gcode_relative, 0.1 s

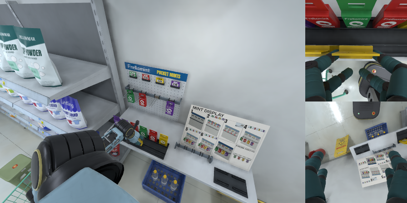R 375 -169 592, 0 0 -100, 0 100 0, 112, tips 19 -66 131, 19 66 131, -19 66 131, -19 -66 131. L 319 421 99, 29 11 -95, 34 -94 0, 50, tips 19 33 131, 19 -34 131, -19 -14 127, -19 13 127. Base. Head 45 40. Camera 112 61 762, 54 54 -64, 71 -71 0

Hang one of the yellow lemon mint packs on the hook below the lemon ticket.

T2 G91 G1 X0.1 Y0.0 Z21.6 A0.0 B0.0 C0.0 S35.5
T2 M100 (thumb) 0.0 1.1 0.1
T2 M100 (index) 0.0 -3.1 0.0
T2 M100 (middle) 0.0 -3.4 0.4
T2 M100 (ring) 0.0 2.3 0.4
